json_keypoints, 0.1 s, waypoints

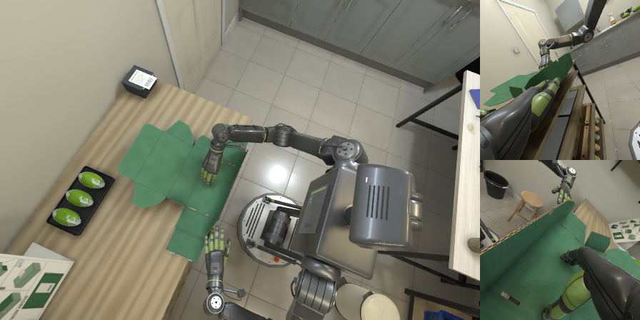R 485 -58 865, 2 3 -100, -9 100 3, 96, tips 15 -12 122, 21 106 124, 4 106 125, -13 107 122, -28 105 102. L 315 237 836, 7 -47 -88, -45 77 -45, 30, tips 55 -104 74, 27 -143 97, 4 -154 102, -16 -144 98, -40 -122 85. Base. Camera 348 190 1885, 5 -32 -94, -92 -39 9
{"right": {"points": [482.7, -62.0, 984.9, 489.9, -116.0, 863.3, 479.5, -0.6, 866.7], "thumb": [15.3, -11.6, 122.2], "index": [20.9, 106.1, 124.0], "middle": [4.1, 106.4, 125.2], "ring": [-12.7, 107.0, 121.7], "little": [-28.2, 104.7, 102.0]}, "left": {"points": [307.4, 294.4, 941.2, 304.2, 256.7, 824.7, 326.5, 218.2, 847.2], "thumb": [55.4, -103.7, 74.5], "index": [26.7, -143.3, 96.9], "middle": [4.4, -153.5, 101.8], "ring": [-15.7, -144.1, 98.4], "little": [-40.0, -122.4, 85.3]}, "base": [0.0, 0.0, 0.000]}

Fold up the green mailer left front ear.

{"right": {"points": [483.2, -62.6, 969.6, 487.6, -115.8, 849.6, 478.5, -9.1, 849.7], "thumb": [17.0, -8.5, 122.1], "index": [20.8, 106.1, 123.8], "middle": [4.1, 94.7, 127.2], "ring": [-12.8, 106.9, 121.8], "little": [-28.2, 104.7, 102.2]}, "left": {"points": [359.5, 295.9, 957.8, 350.4, 267.7, 838.9, 370.6, 226.3, 857.5], "index": [26.6, -143.3, 96.9], "middle": [4.4, -153.3, 101.5], "ring": [-19.0, -145.1, 96.8], "little": [-40.3, -121.9, 85.9]}, "base": [0.0, 0.1, 0.000]}
